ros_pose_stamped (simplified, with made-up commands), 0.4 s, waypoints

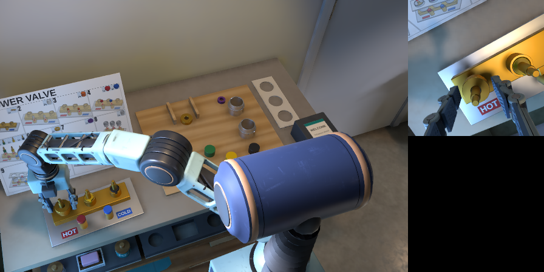R 431 492 69, 1 0 -100, -21 -98 0, 55. Base. Camera -262 390 1193, 55 -27 -79, -39 -92 5
pose: {position: {x: 0.4307, y: 0.4923, z: 0.0690}, orientation: {x: -0.995, y: 0.104, z: -0.002, w: 0.002}}
gripper: {position: 0.0553}
base: {forward: 0.0000, left: 0.0000, turn_left: 0.000}

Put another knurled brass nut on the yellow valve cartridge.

pose: {position: {x: 0.4390, y: 0.4743, z: 0.1223}, orientation: {x: -1.000, y: 0.023, z: -0.003, w: 0.003}}
gripper: {position: 0.0602}
base: {forward: -0.0001, left: -0.0001, turn_left: 0.000}
